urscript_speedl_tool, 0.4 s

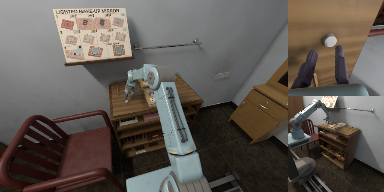R -135 585 645, -33 94 -10, -78 -34 -52, 35. Base. Head -14 41. Camera 1436, 0 66 75, 100 0 0

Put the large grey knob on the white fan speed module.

speedl(in_tool([0.013, 0.005, 0.009, 0.35, 0.24, -1.44]), a=5)
rq_move(130)
set_base([0.000, 0.000, 0.000])
set_head([0.00, 0.00])
